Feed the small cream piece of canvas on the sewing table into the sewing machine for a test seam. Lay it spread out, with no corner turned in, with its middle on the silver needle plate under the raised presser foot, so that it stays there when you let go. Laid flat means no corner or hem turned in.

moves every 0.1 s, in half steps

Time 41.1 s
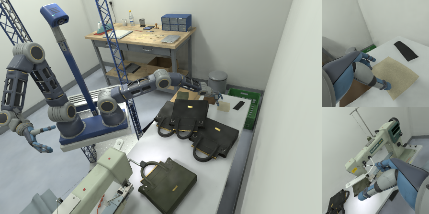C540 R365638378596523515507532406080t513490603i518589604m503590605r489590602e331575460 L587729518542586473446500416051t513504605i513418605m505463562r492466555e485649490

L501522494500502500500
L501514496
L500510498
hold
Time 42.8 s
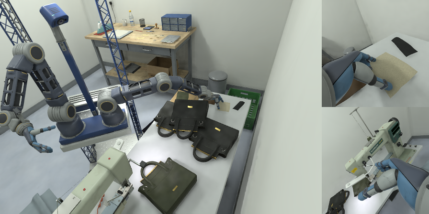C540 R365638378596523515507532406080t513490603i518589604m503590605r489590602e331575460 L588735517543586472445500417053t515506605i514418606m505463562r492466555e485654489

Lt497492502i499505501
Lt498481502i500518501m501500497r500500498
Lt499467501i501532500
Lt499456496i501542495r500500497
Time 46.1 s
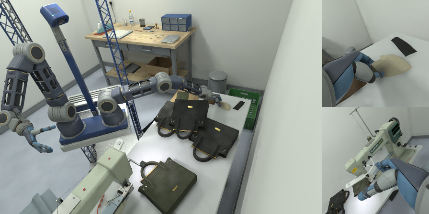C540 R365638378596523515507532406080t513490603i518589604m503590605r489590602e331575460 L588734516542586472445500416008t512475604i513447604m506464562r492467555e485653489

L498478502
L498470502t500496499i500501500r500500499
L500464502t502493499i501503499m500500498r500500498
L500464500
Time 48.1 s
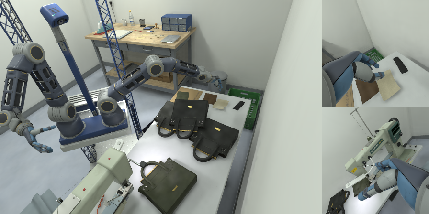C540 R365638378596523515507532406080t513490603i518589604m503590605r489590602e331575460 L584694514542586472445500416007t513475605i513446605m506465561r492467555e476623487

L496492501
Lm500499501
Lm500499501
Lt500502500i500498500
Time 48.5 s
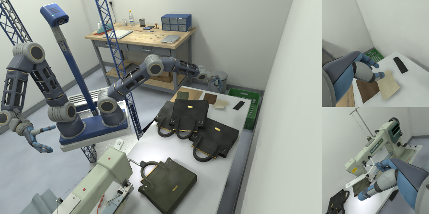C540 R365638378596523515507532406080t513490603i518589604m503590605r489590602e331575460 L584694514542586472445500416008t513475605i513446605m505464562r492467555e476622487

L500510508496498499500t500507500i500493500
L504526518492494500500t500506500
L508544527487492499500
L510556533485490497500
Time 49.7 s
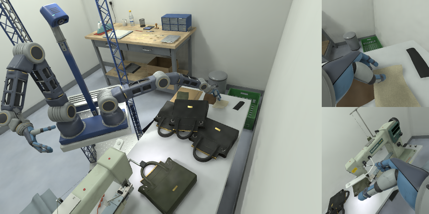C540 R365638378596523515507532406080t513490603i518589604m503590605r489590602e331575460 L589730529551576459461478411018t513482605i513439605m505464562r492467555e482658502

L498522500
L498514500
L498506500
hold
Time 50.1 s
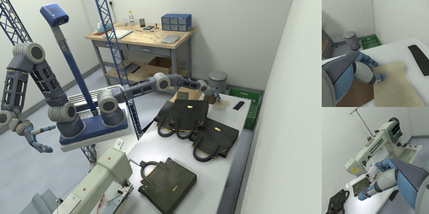C540 R365638378596523515507532406080t513490603i518589604m503590605r489590602e331575460 L589733529551576459461477411018t513482605i513439605m505464562r492467555e482661502

hold
L497498497
L494498493t500498500i500501500
L494498493t500494499i500504499m500500499r500500499
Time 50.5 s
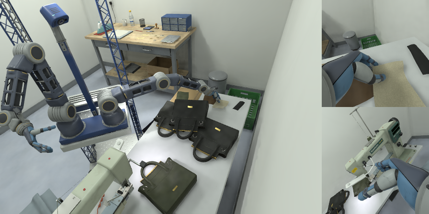C540 R365638378596523515507532406080t513490603i518589604m503590605r489590602e331575460 L588733528551576459461478411017t513481605i513440605m505464562r492467555e482659502

L495500495m500500497r500500498
Lt500501500i500501500m500499500r500500501
Lm500500501
hold
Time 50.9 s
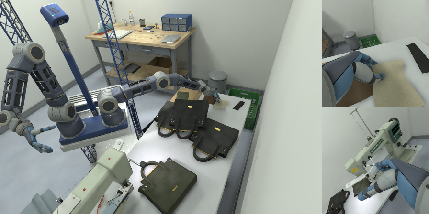C540 R365638378596523515507532406080t513490603i518589604m503590605r489590602e331575460 L588733527551576459461478411015t513480604i513442605m505463562r492467555e482658501

Lt500496500i500504500
hold
Lt500495500
Lt500496500i500504500
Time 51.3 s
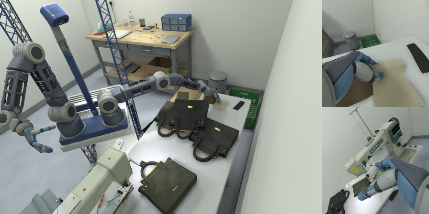C540 R365638378596523515507532406080t513490603i518589604m503590605r489590602e331575460 L588733527551576459461478411008t513475604i513445605m505464562r492467556e482658501

Lt500496500
Lt500496500i500504500
Lt500496500i500504500
Lt500496500i500504500
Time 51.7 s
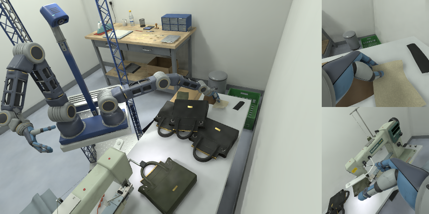C540 R365638378596523515507532406080t513490603i518589604m503590605r489590602e331575460 L588733527551576459461478411002t513471604i513450605m505464562r492467556e482658501

Lt500496500i501504500
Lt500496500i501504500
Lt500496500i501504500
Lt500495500i500505500
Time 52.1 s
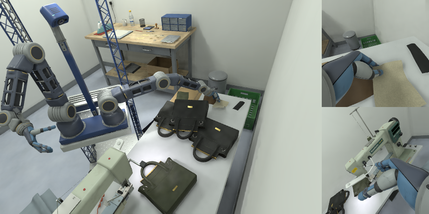C540 R365638378596523515507532406080t513490603i518589604m503590605r489590602e331575460 L588733527551576459461478411000t513467605i514454606m505464562r492467556e482658501

Lt500495500i500505500
Lt500494500i501506499
Lt500493499i501507498
Lt500492497i501508497m500500499r500500499
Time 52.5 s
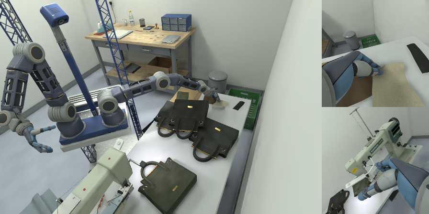C540 R365638378596523515507532406080t513490603i518589604m503590605r489590602e331575460 L588733527551576459461478411000t513466606i514455606m505464562r492467556e482658501

Lt500491497i501509497m500500498r500500498
Lm500500497r500500497
hold
Lm500500498r500500498
Lm500500498r500499498
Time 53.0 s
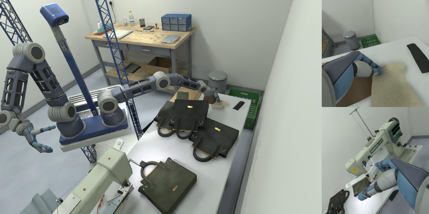C540 R365638378596523515507532406080t513490603i518589604m503590605r489590602e331575460 L588733527551576459461478411000t512466606i514456606m505464559r492466552e482658501

L498492498t501487496i502512495m500500498
L497482497t501485495i502514494m500500497r500500498
L497468495r500500498
L494458493m500500497r500500498
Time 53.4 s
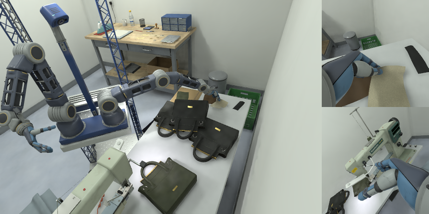C540 R365638378596523515507532406080t513490603i518589604m503590605r489590602e331575460 L588730526551576459461478411000t512465605i514456606m505463556r492466550e482654501

L493446489r500499498
L489438486498500500500m500499498r500499498
L484428483495500503500
L479420480487500507500m500499499
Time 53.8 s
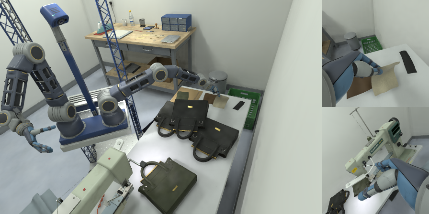C540 R365638378596523515507532406080t513490603i518589604m503590605r489590602e331575460 L586717523550575458462476411000t512464605i514456606m505463554r492465548e480641499

L472418478483500508500r500499499
L468420477483500506500e465430516
L464420475479500509500m500500499
L458422479476500512500
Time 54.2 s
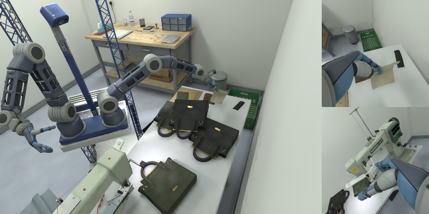C540 R365638378596523515507532406080t513490603i518589604m503590605r489590602e331575460 L578697517546571447464460416000t512464605i514456606m505462553r492464547e473626502

L459430483474502512500
L462442486476502510500
L467454489481500506500
L475466491487500505500
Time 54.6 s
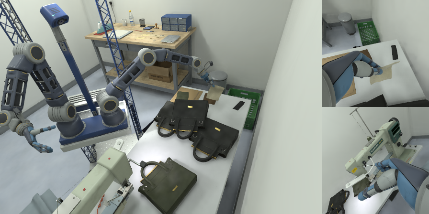C540 R365638378596523515507532406080t513490603i518589604m503590605r489590602e331575460 L570686513541565436467445423000t512464605i514456606m505462552r492464547e465617506

L485480495491502504500
hold
hold
hold
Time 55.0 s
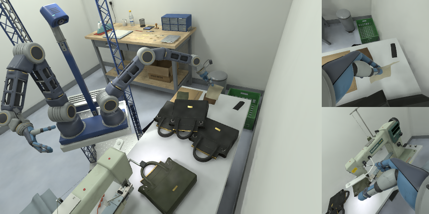C540 R365638378596523515507532406080t513490603i518589604m503590605r489590602e331575460 L569684513540563434467442425000t512464605i514456606m505462552r492464547e464616507

hold
hold
L498500502
hold
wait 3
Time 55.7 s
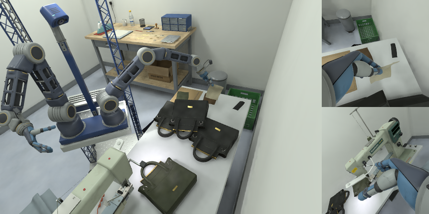C540 R365638378596523515507532406080t513490603i518589604m503590605r489590602e331575460 L569684513540563434467442425000t512464605i514456606m505462552r492464547e464616507

L491482496499504504500
L481464488498510509500
L473444480494516512500
L465434473493520514500
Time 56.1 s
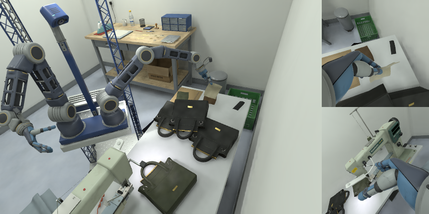C540 R365638378596523515507532406080t513490603i518589604m503590605r489590602e331575460 L566678510532564430466439428000t512464605i514456606m505462552r492464547e462613506

L454434461493522516500
L447444447493524516500
L445462437493524516500e476470493
L446480432491526516500e482478494
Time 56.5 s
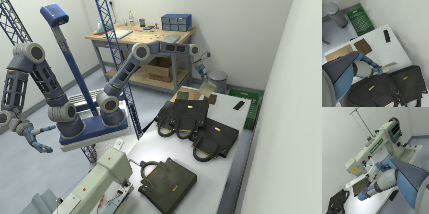C540 R365638378596523515507532406080t513490603i518589604m503590605r489590602e331575460 L556667501515563424462433436000t512464605i514456606m505462552r492464547e457606504

L446494426492528518500e490484490
L446502418492528518500
L444508416492526518500
L442510415492524518500
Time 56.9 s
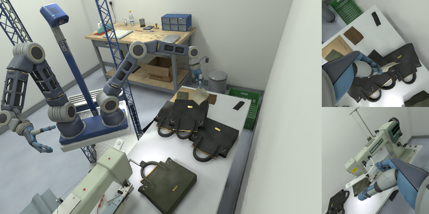C540 R365638378596523515507532406080t513490603i518589604m503590605r489590602e331575460 L542666481488559420460423450000t512463605i514456606m505462552r492464547e455603501

L442512415491522516500
L444512414493522516500
L444512414493522516500
L442512415493524516500
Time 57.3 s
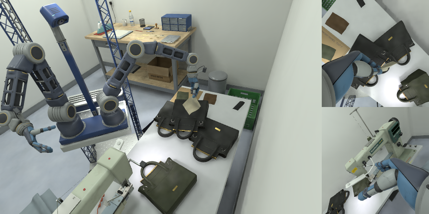C540 R365638378596523515507532406080t513490603i518589604m503590605r489590602e331575460 L529669463468552421462416460000t512463605i514456606m505462552r492464547e454599496

L442514415491524516500e507498484
L442514417491524516500e509502486
L442516417493524516500e514506482
L440518415494524518500
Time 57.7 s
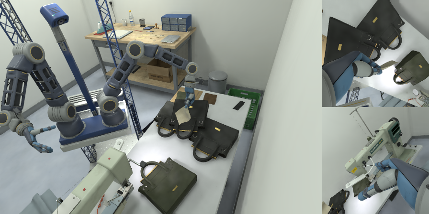C540 R365638378596523515507532406080t513490603i518589604m503590605r489590602e331575460 L516672444449543426467410472000t511463605i514456606m505462552r492464547e456599492

L440522417492524518500
L440524417491524516500
L439524420493520514500
L437526420494516512500
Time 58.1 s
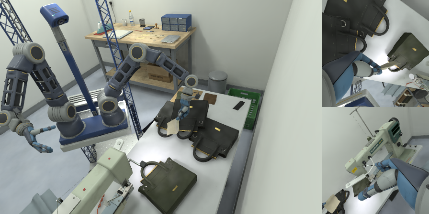C540 R365638378596523515507532406080t513490603i518589604m503590605r489590602e331575460 L502677426432532434474405482000t511463605i514456606m505462552r492464547e460601487

L437528422496514509500e517512474
L436532424496514509500e520516473
L436534426496514509500e524518470
L434536427496516509500e527524465
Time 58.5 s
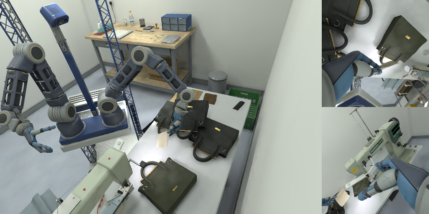C540 R365638378596523515507532406080t513490603i518589604m503590605r489590602e331575460 L488684409423524441479403487000t511463605i514455606m505462552r492464547e464604480

L434538427494516512500
L434540427494516512500
L434540429496514509500
L435538431496514509500
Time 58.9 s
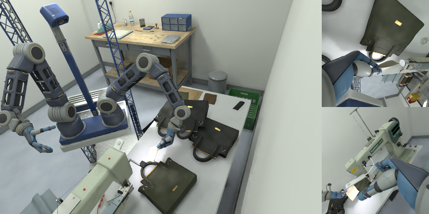C540 R365638378596523515507532406080t513490603i518589604m503590605r489590602e331575460 L473693393415516450486401492000t511463605i514455606m505462552r492464547e470611471

L440534436496514509500
L448530444496512509500
L460524458497508507500e520534469
L468518468497506505500
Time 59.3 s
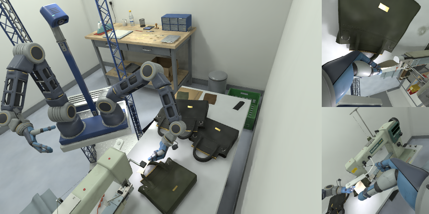C540 R365638377596523515507532406080t513490603i518589604m503590605r489590602e331575460 L462700381410509458492400496000t511463605i514455606m505462552r492464547e475619461

L479512478497504503500
L487506487
L493502495500502500500
hold
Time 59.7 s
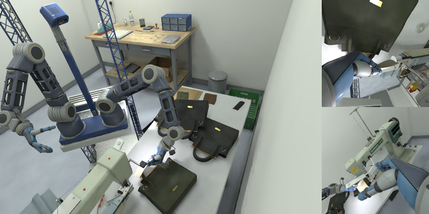C540 R365638378596523515507532406080t513490603i518589604m503590605r489590602e331575460 L459702378409507460494400497000t511463605i514455606m505462552r492464547e476622458

hold
hold
hold
hold
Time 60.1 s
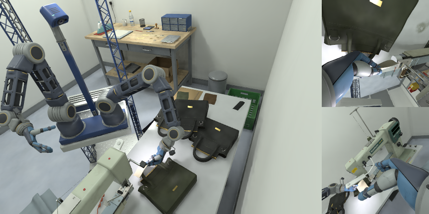C540 R365638377596523515507532406080t513490603i518589604m503590605r489590602e331575460 L459702378409507460493400497000t511463605i514455606m505462552r492464547e476622458

L498496500
hold
L500496502
hold
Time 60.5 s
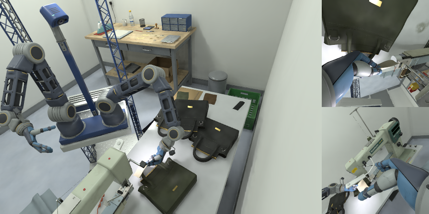C540 R365638377596523515507532406080t513490603i518589604m503590605r489590602e331575460 L459702378409507460493400497000t511463605i514455606m505462552r492464547e476622458

hold
hold
hold
L498498498502500508500
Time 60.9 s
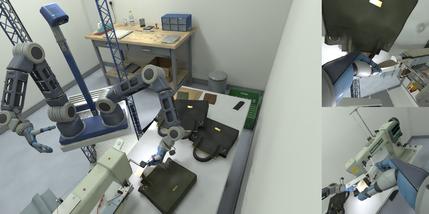C540 R365638377596523515507532406080t513490603i518589604m503590605r489590602e331575460 L459702378409507460493400497000t511463605i514455606m505462552r492464547e476622458

L495498495504502516500
L494498491503502524500
L495498489505502530500
L495498489507502531500
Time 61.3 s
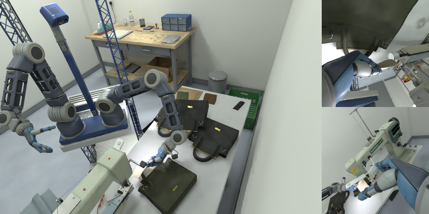C540 R365638377596523515507532406080t513490603i518589604m503590605r489590602e331575460 L458701376408493461510401494000t511463605i514455606m505462552r492464547e479629455

L493498489507502529500
L493498489507502529500
L495500489507502529500
L496500491504502528500
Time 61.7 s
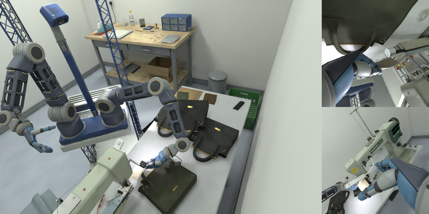C540 R365638378596523515507532406080t513490603i518589604m503590605r489590602e331575460 L457701373411475462531406488000t511463605i514455606m505462552r492464547e482638451

L494498493503502524500
L495498495504502518500
L497498497503502512500
L498498498502500508500
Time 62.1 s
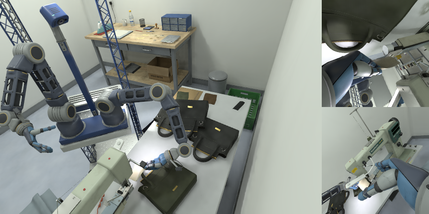C540 R365638378596523515507532406080t513490603i518589604m503590605r489590602e331575460 L457700372415464462544411485000t511463605i514455606m505462552r492464547e483645449

hold
L498498500
hold
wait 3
L496494499
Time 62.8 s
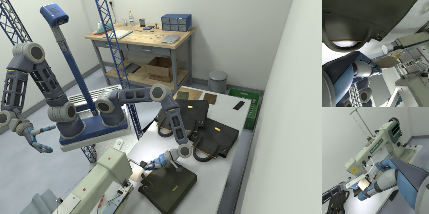C540 R365638378596523515507532406080t513490603i518589604m503590605r489590602e331575460 L457700371415463462545412485000t511463605i514455606m505462552r492464547e483645448

L493490495e500500502
L490490490
L489494486
L486496483
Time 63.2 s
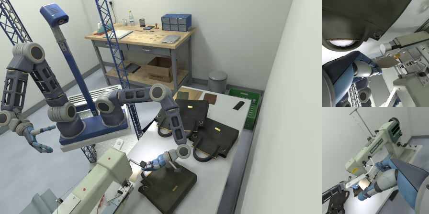C540 R365638378596523515507532406080t513490603i518589604m503590605r489590602e331575460 L455699369415463462545412485000t511463605i514455606m505462552r492464547e483645448

L488498484
L488500484
L488502484
L489504486
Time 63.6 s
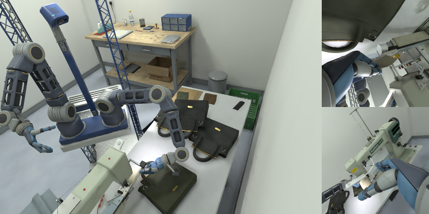C540 R365638378596523515507532406080t513490603i518589604m503590605r489590602e331575460 L452699365415463462545412485000t511463605i514455606m505462552r492464547e482646445

L491504490
hold
L498498498
hold
